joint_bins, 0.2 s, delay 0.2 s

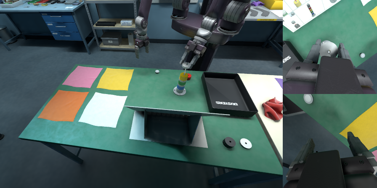R joints 5 38 15 104 0 21 -96, 443 -219 963, 1 0 -100, 100 1 1, 94. L joints -7 5 40 118 4 -15 -3, 441 144 1042, 53 -5 -85, -11 -99 -1, 49. Torso joints 811. Base. Camera 1045 413 1503, -44 -49 -76, -71 70 -4

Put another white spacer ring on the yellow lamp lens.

128 128 128 128 128 128 128 255 128 142 137 119 126 114 130 108 128 128 128 128
